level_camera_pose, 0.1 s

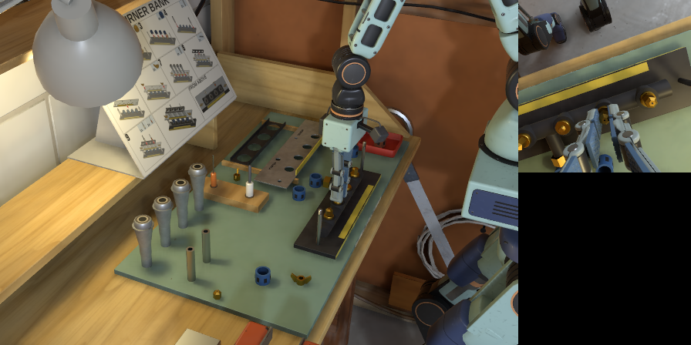R 183 751 1137, 0 100 0, -48 0 -88, 12. Base. Camera 835, 1 53 85, 100 -2 0
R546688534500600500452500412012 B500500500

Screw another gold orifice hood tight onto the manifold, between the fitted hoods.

R546689534500600500452500412000
